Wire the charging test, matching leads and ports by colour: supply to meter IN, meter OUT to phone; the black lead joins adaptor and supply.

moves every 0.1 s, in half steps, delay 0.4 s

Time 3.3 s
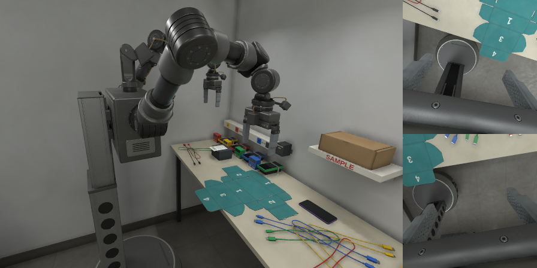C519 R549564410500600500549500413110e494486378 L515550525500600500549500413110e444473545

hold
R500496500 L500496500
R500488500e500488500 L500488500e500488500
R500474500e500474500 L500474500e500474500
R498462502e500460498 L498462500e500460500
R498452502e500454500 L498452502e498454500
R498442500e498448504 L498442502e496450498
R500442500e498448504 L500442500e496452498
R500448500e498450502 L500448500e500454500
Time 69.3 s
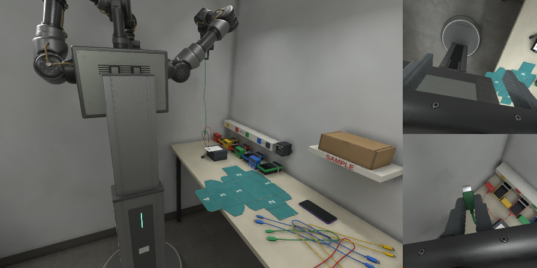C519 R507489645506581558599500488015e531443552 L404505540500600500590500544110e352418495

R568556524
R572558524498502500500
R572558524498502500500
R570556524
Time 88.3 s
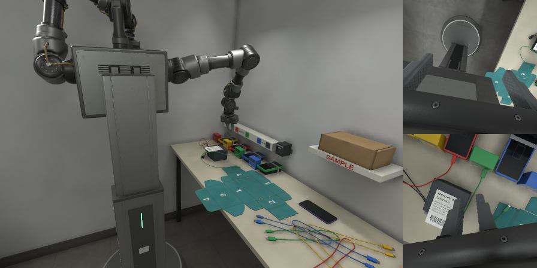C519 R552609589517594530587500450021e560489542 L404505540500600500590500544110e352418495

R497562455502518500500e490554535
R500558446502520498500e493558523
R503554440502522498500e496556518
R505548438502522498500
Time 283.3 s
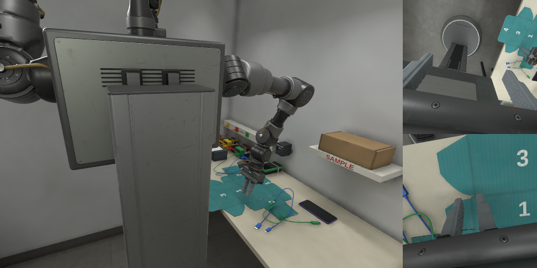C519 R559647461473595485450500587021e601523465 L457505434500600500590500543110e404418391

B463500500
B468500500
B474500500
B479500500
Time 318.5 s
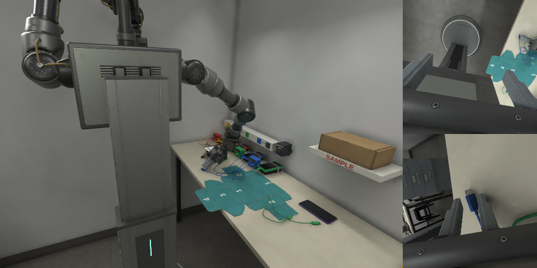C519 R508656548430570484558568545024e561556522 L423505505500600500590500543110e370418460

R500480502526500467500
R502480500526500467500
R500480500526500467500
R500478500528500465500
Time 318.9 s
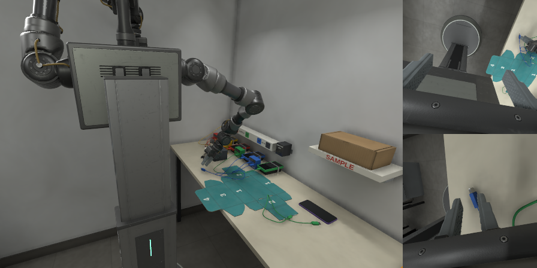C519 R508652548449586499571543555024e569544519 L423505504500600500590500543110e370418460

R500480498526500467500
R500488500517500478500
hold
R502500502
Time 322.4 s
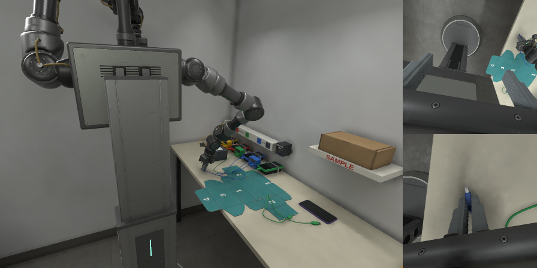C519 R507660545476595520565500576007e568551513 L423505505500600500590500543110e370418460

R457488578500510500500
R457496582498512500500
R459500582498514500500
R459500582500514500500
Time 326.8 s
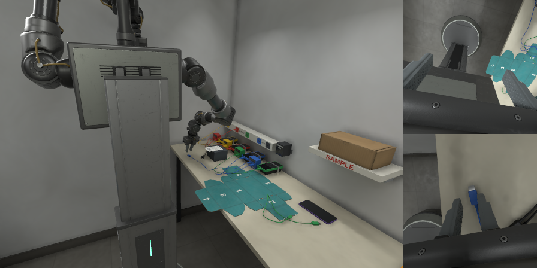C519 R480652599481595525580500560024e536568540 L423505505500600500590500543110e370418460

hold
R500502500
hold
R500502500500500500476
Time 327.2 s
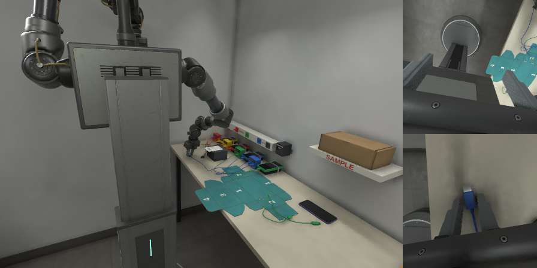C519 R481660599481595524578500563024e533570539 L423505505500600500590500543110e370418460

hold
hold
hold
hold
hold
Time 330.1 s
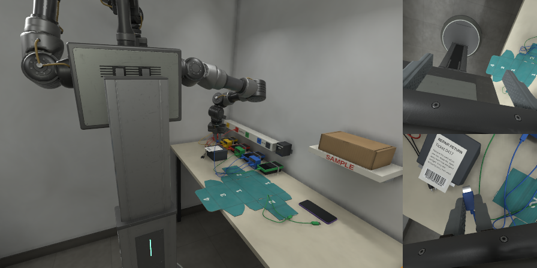C519 R534619571514595527589500455015e573528523 L423505504500600500590500543110e370418460

R638512542500542498500e490512517
R626518544500524498500e485524523
R595520537500510498500
R562516525
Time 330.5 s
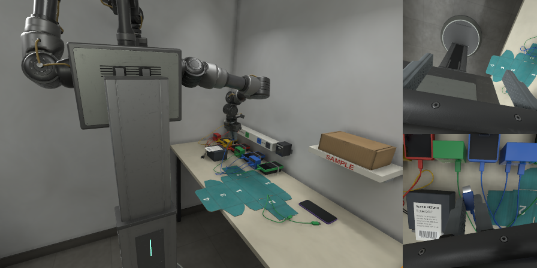C519 R562618578523596518560500420015e575525519 L423505505500600500590500544110e370418460

R531510513
hold
R498500500500500500500
hold
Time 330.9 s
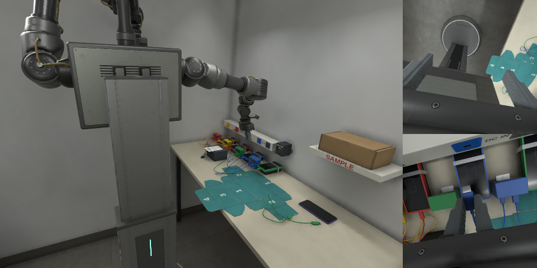C519 R587620586527595513542500409015e573528522 L423505505500600500590500543110e370418460

hold
R500500500
hold
R506502499
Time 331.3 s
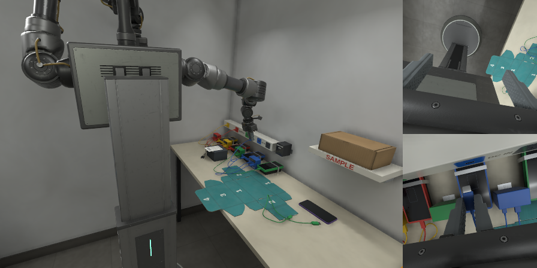C519 R591622588528595513542500409015e572530524 L423505505500600500590500543110e370418460

R512504499
R524508499500500502500
R534512500
R536512502498500502500
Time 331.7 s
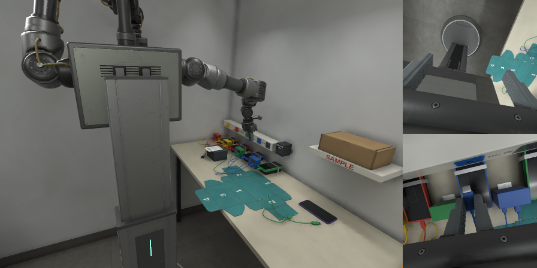C519 R591622588527595513542500409015e572530524 L423505505500600500590500543110e370418460

R530508505
R525504507
R521502506
R519500508502500498500
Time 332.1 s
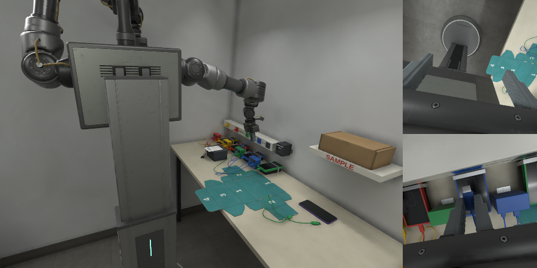C519 R595623588526596513542500409015e571531524 L423505505500600500590500543110e370418460

R521500508502500496500
R525502511
R525502513
R523502513
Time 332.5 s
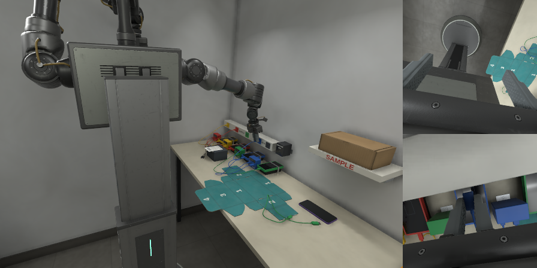C519 R600625589526596512543500410015e570534526 L423505505500600500590500543110e370418460

hold
hold
R515502508
R511502507
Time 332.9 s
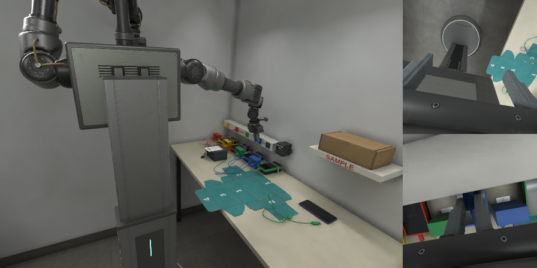C519 R601625590525596512543500410015e568535528 L422505504500600500590500544110e370418460

R508500505502502498500
R502500502
R498500500500500500500
R496500498
hold
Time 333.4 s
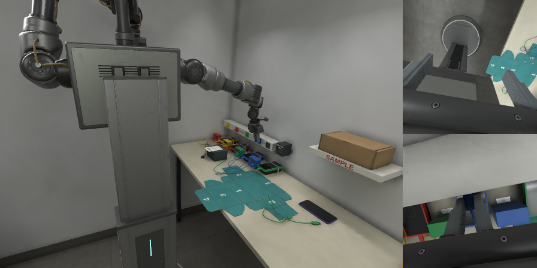C519 R602625590526596512543500410015e568535528 L422505504500600500590500543110e370418460

hold
hold
R496500498498500502510
R496500498500500502509
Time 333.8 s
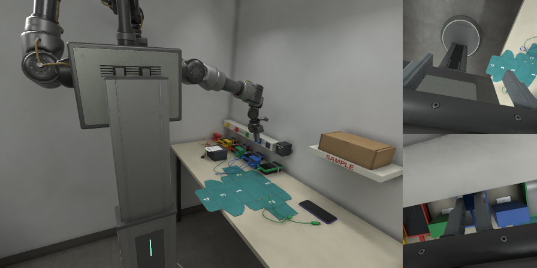C519 R602625590526596512542500409015e569534527 L423505505500600500590500543110e370418460

hold
R498500498500500500500
R494490497
R489478495
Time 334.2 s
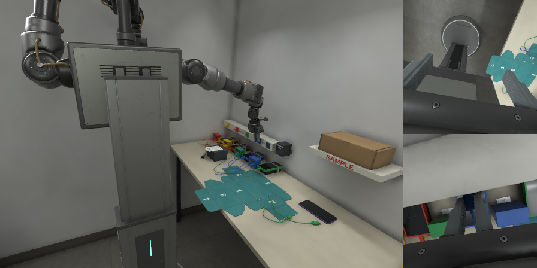C519 R602625590526596512542500409015e569534527 L423505505500600500590500543110e370418460

R473470487
R455470475e524472466
R440474463500500500497e523496454
R438488445500498500500e522522432
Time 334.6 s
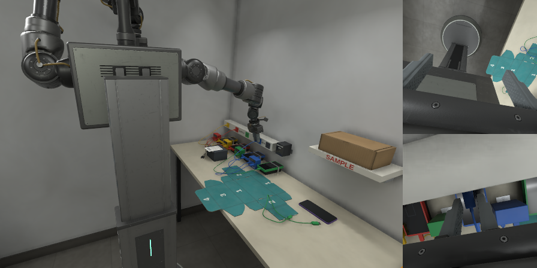C519 R601624590525596512543500409024e569534527 L423505505500600500590500543110e370418460

R441510419500496500500
R447528394500494500500
R453538378500492500500
R462546375500492498500
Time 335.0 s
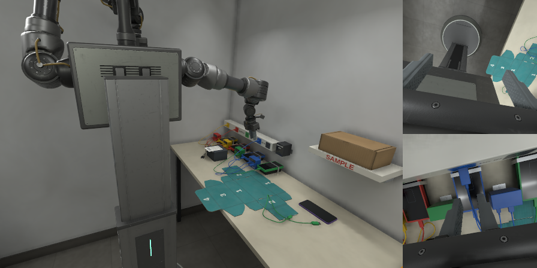C519 R592618584526596512543500410022e574529521 L423505505500600500590500543110e370418460

R462554375500492498500e490562370
R461562379500492500500e473576364
R461568383500492500500e455582360
R464572387500492500500e449564365
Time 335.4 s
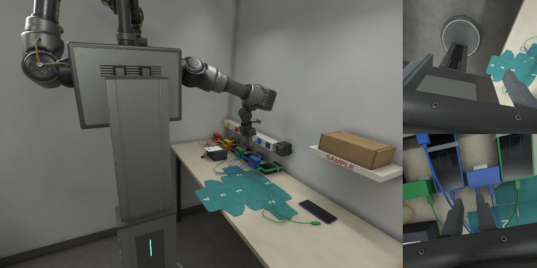C519 R582624564526596513547500412021e577537501 L423505505500600500590500543110e370418460

R464572389500492498500e448544371
R470558406500492498500e457522395
R477542431e468510424
R488524460
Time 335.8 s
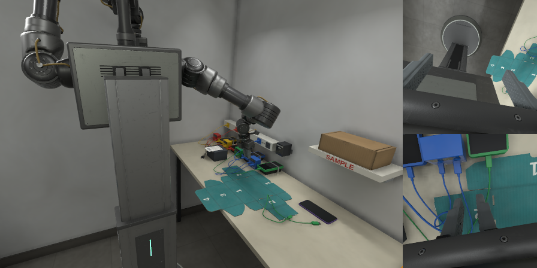C519 R575636540526595515551500414021e573550475 L423505505500600500590500543110e370418460

hold
hold
R500500502
R500500500
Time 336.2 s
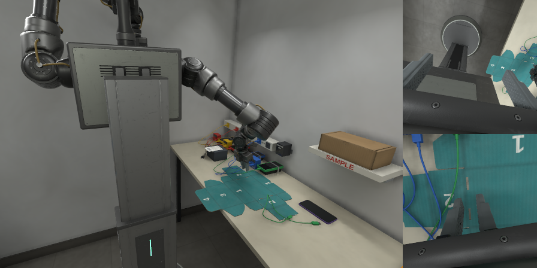C519 R570646523526595516555499417021e565556454 L423505504500600500590500543110e370418460

B499500500
B494500500
B484500500
B472500499
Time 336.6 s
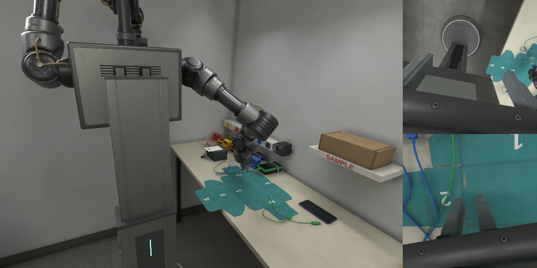C519 R569647523526595516555499416021e564556452 L423505505500600500590500543110e370418460

B461500498
B452500498
B444500498
B439500498
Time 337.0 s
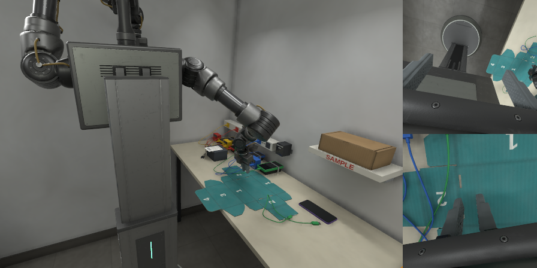C519 R570647521526595516555499416021e565556450 L423505503500600500590500543110e372418458

B434500497
B432500497
B431500497
B432500497
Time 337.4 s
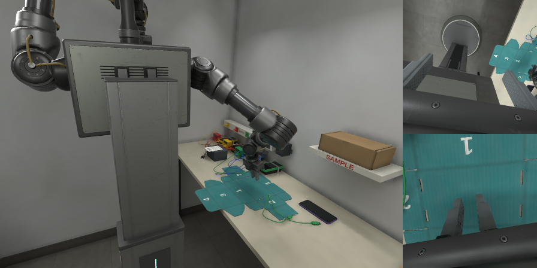C519 R581647499526595516555499416021e573556432 L434505482500600500590500543110e380418441

B437500497
B443500498
B450500498
B458500499
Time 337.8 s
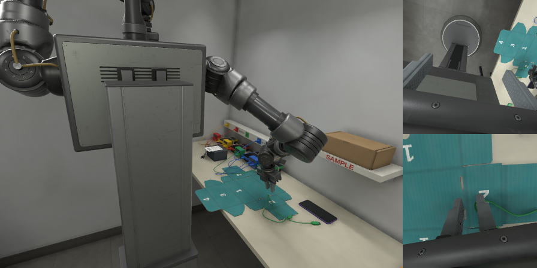C519 R594647472526595516554500416021e586556405 L447505456500600500591500542110e392418415

B467500499
B479500499
B490500499
hold
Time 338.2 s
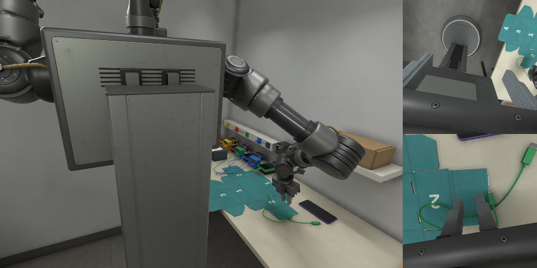C519 R604647450526595516553500416021e596556382 L457505434500600500591500542110e403418393

hold
hold
hold
hold
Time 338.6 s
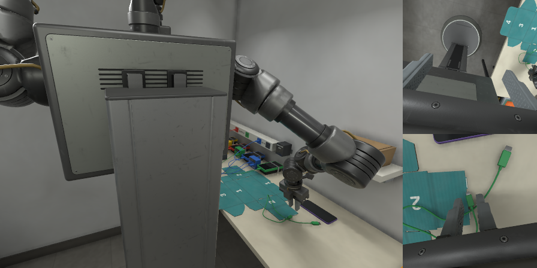C519 R608647442526595516553500415021e600556372 L461505426500600500591500541110e407418384

hold
hold
hold
R496512502500498500500
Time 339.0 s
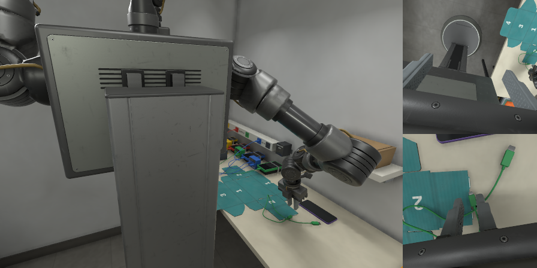C519 R607647443526595516553499415021e600556373 L460505428500600500591500542110e407418385

R492526497500494500500
R491540495500492500500
R491548495500492500500
R492546497
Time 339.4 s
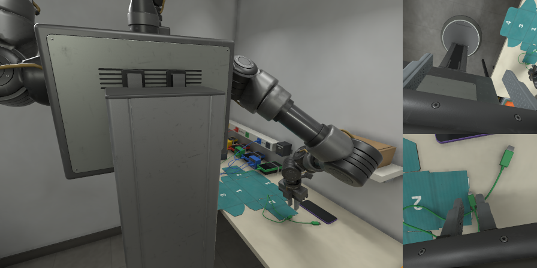C519 R607647443526595516553500415021e600556372 L460505428500600500591500542110e407418384

R496538500
R498524502
R498516500
hold
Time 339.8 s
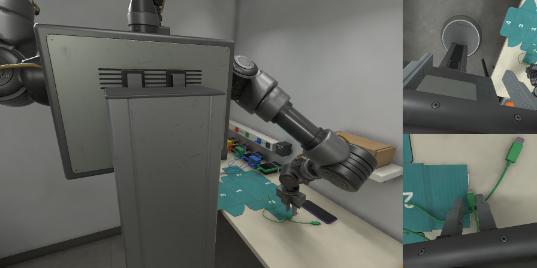C519 R606655442525595517557500418021e598560372 L461505428500600500591500542110e407418385

hold
R500500500
R500500500500498500479
hold
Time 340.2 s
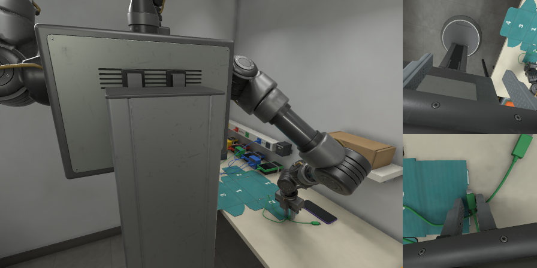C519 R605660442525595517558499418021e596563372 L460505428500600500591500542110e407418385

hold
hold
R500496500
R502490502
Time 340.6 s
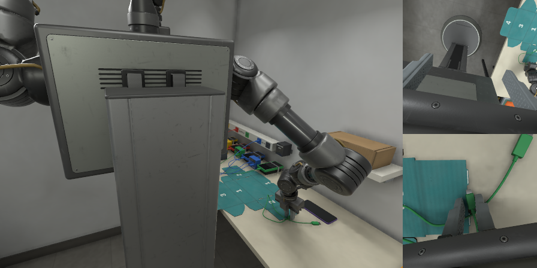C519 R605660442525595517558500419014e595563372 L460505428500600500591500542110e407418385

R503486512
R503486527
R504492537
R504502537
R503510527
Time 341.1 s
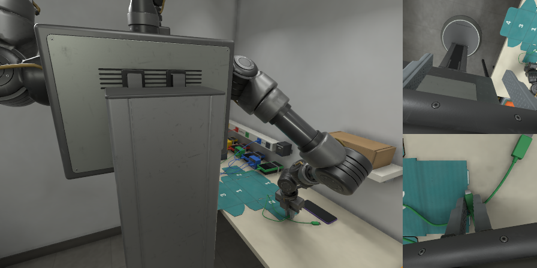C519 R606659443525595517558500419013e596562372 L461505428500600500591500542110e407418385

R500512514
R500510504500500500510
R500504500502500500504
R500502500
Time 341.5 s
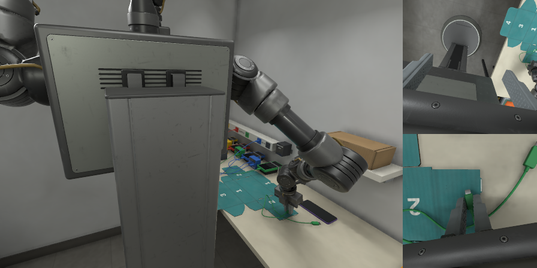C519 R606658449525595517558500419013e597564377 L460505428500600500591500542110e407418384

hold
R500502500
R500502500
R500502500500500500483
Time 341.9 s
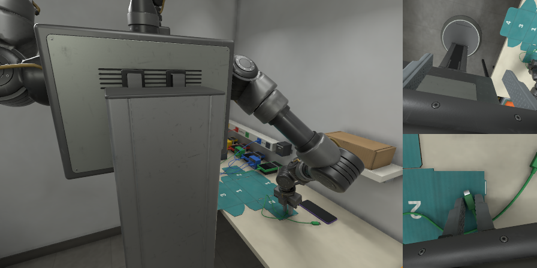C519 R606660450525595518558500419017e596565379 L460505428500600500591500542110e407418384

hold
hold
hold
hold
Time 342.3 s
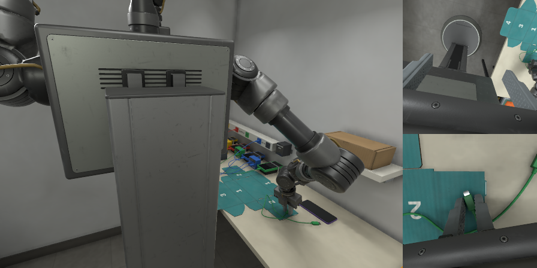C519 R606660450525595518558500419012e596565379 L460505428500600500591500542110e407418385

hold
R496484502498498500500
R491460505498492500500e518476500
R478426516498472502500e538452504
R463404524498450502500e551434514
R444392536496430504500e555430528
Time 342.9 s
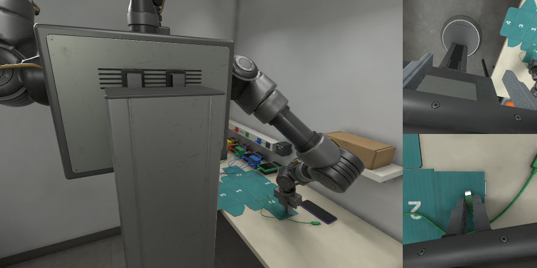C519 R606660450525595518558500419011e596565379 L460505428500600500591500542110e407418385

R429390544493422505500e557430553
R420398553489430509500e560428597
R417406561483446508500e557428643
R414412567477464508500e546422686
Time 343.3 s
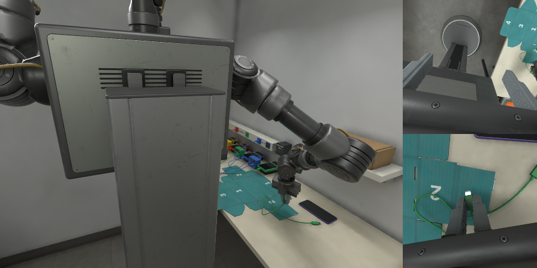C519 R601645453520595522575500434011e602557379 L461505428500600500591500542110e407418385

R412416571473476507500e525416708
R412416569473480507500e503402708
R414412565475476505500
R417404557480466502500
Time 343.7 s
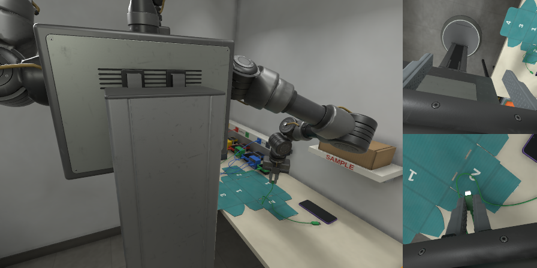C519 R586626464506598520596500472011e613544396 L461505428500600500591500542110e407418385

R422396548486454500500
R425388540492442501500
R426384536498434502500e449382579
R430386534500434502500e440364566
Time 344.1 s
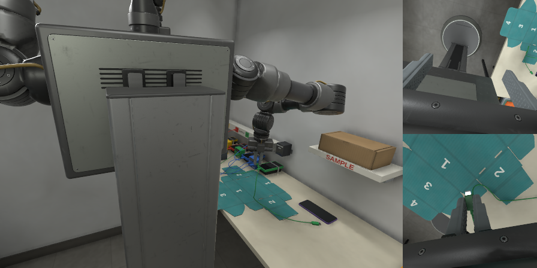C519 R569609477501600504599500487011e615526434 L461505428500600500591500542110e407418385

R436392531500438500500e438356549
R449412525498450500500e450388531
R464440516498466502500e462432516
R481470510500482502500e485470504
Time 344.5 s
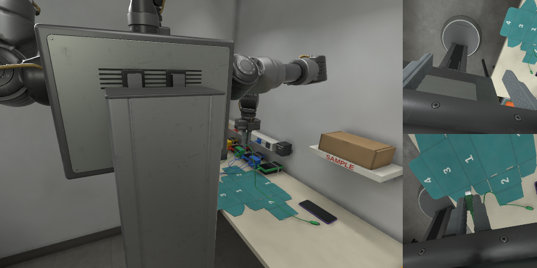C519 R555588484501600500596499527011e606502457 L461505428500600500591500542110e407418384

hold
hold
hold
hold
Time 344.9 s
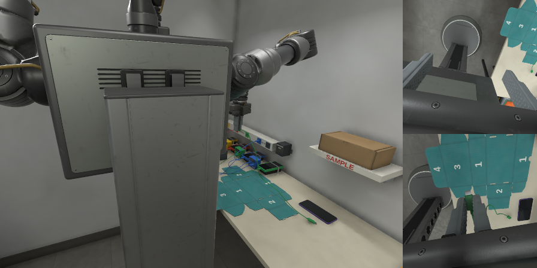C519 R545573489500600499584500554011e596480464 L460505428500600500591500542110e407418385

hold
hold
hold
hold
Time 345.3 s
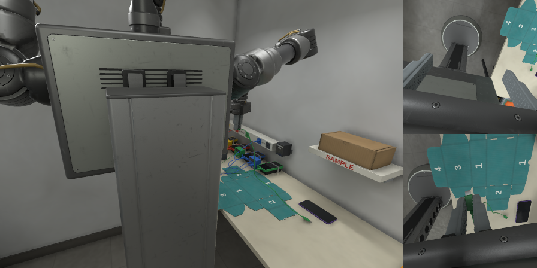C519 R546572489500600500583500556011e595478464 L461505428500600500591500542110e407418385

hold
hold
hold
hold
